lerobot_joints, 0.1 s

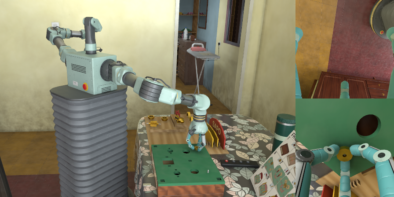R joints 90 113 -109 97 -116 84 70, 172 -665 95, 0 0 -100, 34 94 0, 20, tips 0 -18 146, 15 10 146, -15 10 147. L joints -5 115 6 103 -97 102 -107, 361 502 338, 0 0 -100, 0 -100 0, 142, tips 0 82 147, 71 -41 147, -71 -41 147. Torso joints 368. Base. Camera -886 -1298 737, 70 65 -30, 68 -73 1
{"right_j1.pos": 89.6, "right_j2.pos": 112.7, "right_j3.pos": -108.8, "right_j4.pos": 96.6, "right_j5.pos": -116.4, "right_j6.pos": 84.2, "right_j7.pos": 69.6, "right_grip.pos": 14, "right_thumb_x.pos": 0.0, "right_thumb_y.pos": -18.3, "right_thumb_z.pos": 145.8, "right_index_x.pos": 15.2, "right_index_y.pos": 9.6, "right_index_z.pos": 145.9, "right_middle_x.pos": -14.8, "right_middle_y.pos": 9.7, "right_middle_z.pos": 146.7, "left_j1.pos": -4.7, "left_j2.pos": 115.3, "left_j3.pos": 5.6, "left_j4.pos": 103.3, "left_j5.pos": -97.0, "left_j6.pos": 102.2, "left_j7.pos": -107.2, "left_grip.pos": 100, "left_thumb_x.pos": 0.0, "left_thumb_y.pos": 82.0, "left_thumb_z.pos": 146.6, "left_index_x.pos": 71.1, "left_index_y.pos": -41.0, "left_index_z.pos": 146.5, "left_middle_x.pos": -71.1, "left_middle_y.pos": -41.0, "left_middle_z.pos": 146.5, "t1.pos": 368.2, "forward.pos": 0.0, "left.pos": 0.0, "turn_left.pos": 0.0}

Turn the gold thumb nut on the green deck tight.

{"right_j1.pos": 95.6, "right_j2.pos": 113.4, "right_j3.pos": -111.6, "right_j4.pos": 96.3, "right_j5.pos": -119.8, "right_j6.pos": 87.9, "right_j7.pos": 102.8, "right_grip.pos": 4, "right_thumb_x.pos": 0.0, "right_thumb_y.pos": 0.7, "right_thumb_z.pos": 135.5, "right_index_x.pos": -8.8, "right_index_y.pos": -4.5, "right_index_z.pos": 129.8, "right_middle_x.pos": 9.7, "right_middle_y.pos": -9.6, "right_middle_z.pos": 128.6, "left_j1.pos": -4.7, "left_j2.pos": 115.0, "left_j3.pos": 5.5, "left_j4.pos": 103.5, "left_j5.pos": -97.3, "left_j6.pos": 101.9, "left_j7.pos": -106.9, "left_grip.pos": 100, "left_thumb_x.pos": 0.0, "left_thumb_y.pos": 82.0, "left_thumb_z.pos": 146.6, "left_index_x.pos": 71.1, "left_index_y.pos": -41.0, "left_index_z.pos": 146.5, "left_middle_x.pos": -71.1, "left_middle_y.pos": -41.0, "left_middle_z.pos": 146.5, "t1.pos": 371.3, "forward.pos": 0.0, "left.pos": 0.0, "turn_left.pos": 0.0}
